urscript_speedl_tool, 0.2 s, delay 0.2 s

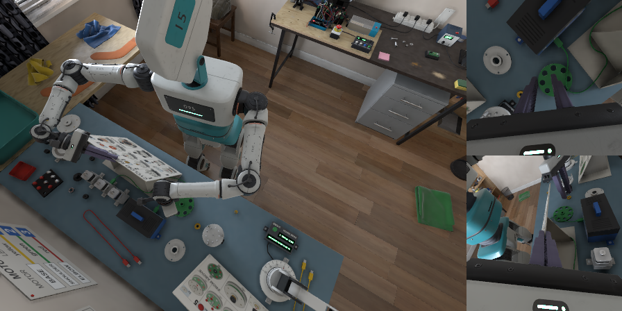R -510 843 373, 82 56 -15, -47 50 -73, 3. L -268 970 180, -12 99 -5, -41 0 91, 32. Base. Camera 1100, 1 91 42, 100 -1 0

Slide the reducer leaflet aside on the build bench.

speedl(in_tool([-0.004, -0.013, 0.001, 0.06, -0.03, -0.03]), a=5) # right
rq_move(255) # right
speedl(in_tool([-0.019, -0.012, -0.004, -0.03, -0.04, 0.26]), a=5) # left
rq_move(183) # left
set_base([0.000, 0.000, 0.00])
